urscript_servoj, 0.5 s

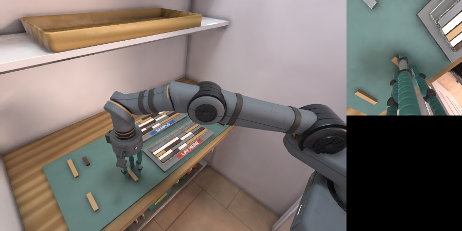R joints 9 -45 74 35 -24 84 14, 632 280 32, -1 0 -100, -4 -100 0, 38. Torso joints 752. Camera 256 472 612, 54 -58 -61, -71 -70 4
servoj([0.1549, -0.7827, 1.2988, 0.6133, -0.4170, 1.4644, 0.2400])
rq_move(180)
set_torso([0.752])

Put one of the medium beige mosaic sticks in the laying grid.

servoj([0.1617, -0.7959, 1.3037, 0.6154, -0.4156, 1.4505, 0.2466])
rq_move(217)
